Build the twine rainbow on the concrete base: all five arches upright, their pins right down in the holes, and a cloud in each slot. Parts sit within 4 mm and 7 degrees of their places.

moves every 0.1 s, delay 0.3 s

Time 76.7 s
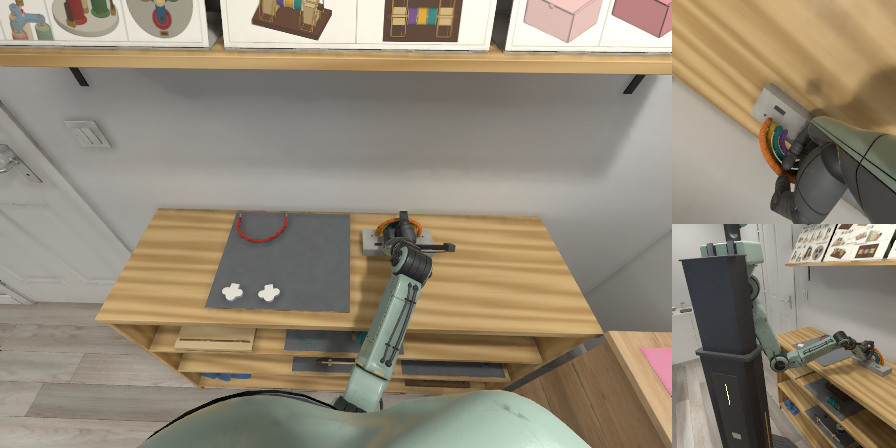C550 R546670397503494600500600506002t522540629i525569630m508554578r487551569e503666265 E460549

Rt500500499i500503500m500500502r500499502
Ri500502500m500499506r500498506
Rt500502500m500500507r500499506
Rm500500507r500499506
Rm500500504
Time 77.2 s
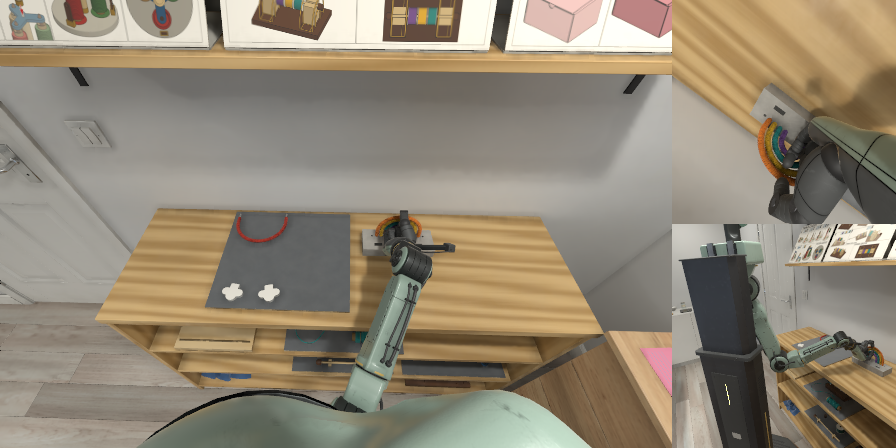C550 R546670397503494600500600506008t523536629i524574631m508553578r487551569e503666265 E460549

Rm500499503r500499503
Rm500500502
Rr500500502
Rm500500501
hold
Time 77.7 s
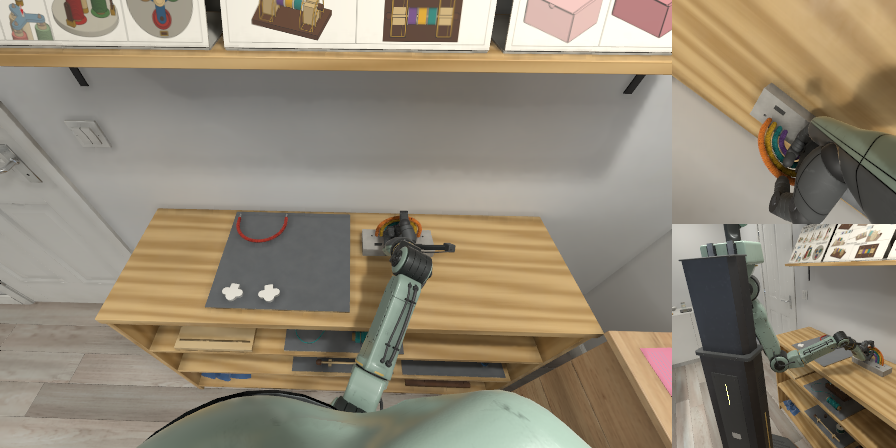C550 R546670397503494600500600506007t523538629i524575631m508552587r487549578e503666265 E460549

hold
R499500496
R499500490
R500496481
R500490472
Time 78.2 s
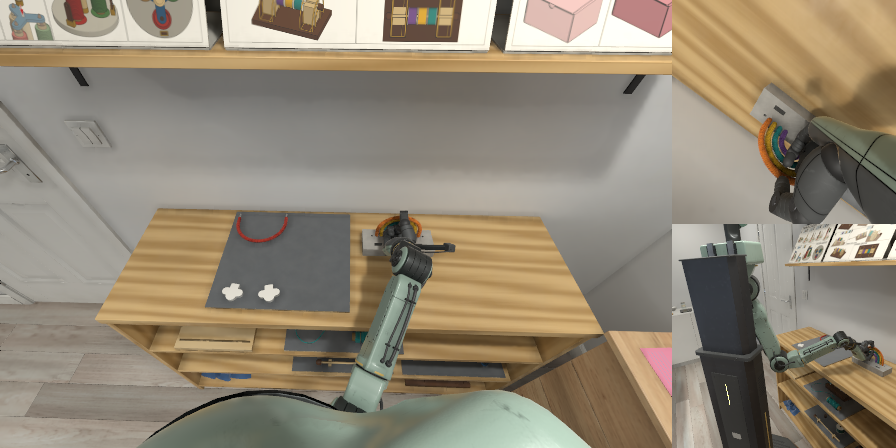C550 R546670397503494600500600506007t523538629i524575631m508552589r487549580e503666265 E460549

R498488474499496494500
R495489482497490484500t500499500
R490492490496486478500t499497500i499503500
R482495495496484477500
R473498499496483478500t500498500
